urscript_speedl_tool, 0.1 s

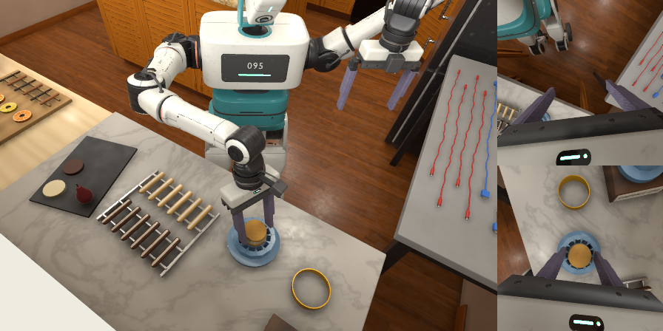R 50 661 334, 14 97 -20, -82 0 -58, 70. L 336 482 617, 0 100 0, 100 0 5, 128. Base. Camera 1618, 4 77 63, 100 -5 0

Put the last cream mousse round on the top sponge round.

speedl(in_tool([-0.007, 0.019, -0.071, 0.00, 0.00, 0.00]), a=5) # right
rq_move(116) # right
speedl(in_tool([0.000, 0.000, 0.000, 0.00, 0.00, 0.00]), a=5) # left
rq_move(0) # left
set_base([0.000, 0.000, 0.00])
